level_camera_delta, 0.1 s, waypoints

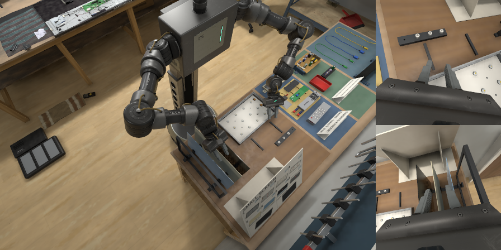R 140 866 260, 43 75 -51, -77 0 -64, 36. L 496 1040 559, 11 74 -67, -99 0 -16, 32. Base. Camera 1121, -3 90 44, 100 3 0

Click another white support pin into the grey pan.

R501500500 L561502456501500500500 B500500500
